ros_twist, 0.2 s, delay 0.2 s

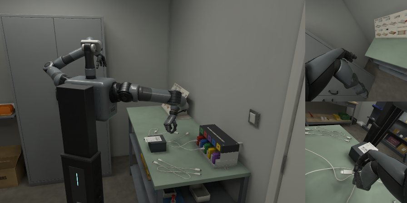R 368 -456 945, -6 -26 -96, -82 56 -10, 0, tips 16 37 108, 24 50 109, 6 45 63, -14 42 57. L 521 207 1385, 0 0 -100, -100 0 0, 96, tips 17 13 122, 29 -106 123, 6 -107 125, -18 -107 121. Base. Camera -1116 -776 1668, 91 29 -30, 31 -95 1

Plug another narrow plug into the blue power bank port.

right_twist: {linear: {x: -0.121, y: -0.175, z: -0.023}, angular: {x: 0.02, y: 0.04, z: 0.98}}
right_gripper: {position: 0.000}
right_thumb: {thumb_x: 0.000, thumb_y: 0.000, thumb_z: 0.000}
right_index: {index_x: 0.000, index_y: 0.000, index_z: 0.000}
right_middle: {middle_x: 0.000, middle_y: 0.000, middle_z: 0.000}
right_ring: {ring_x: 0.000, ring_y: 0.000, ring_z: 0.000}
left_twist: {linear: {x: 0.000, y: 0.000, z: 0.000}, angular: {x: 0.00, y: 0.00, z: 0.00}}
left_gripper: {position: 0.096}
left_thumb: {thumb_x: 0.000, thumb_y: 0.000, thumb_z: 0.000}
left_index: {index_x: 0.000, index_y: 0.000, index_z: 0.000}
left_middle: {middle_x: 0.000, middle_y: 0.000, middle_z: 0.000}
left_ring: {ring_x: 0.000, ring_y: 0.000, ring_z: 0.000}
cmd_vel: {linear: {x: 0.000, y: 0.000}, angular: {z: 0.00}}
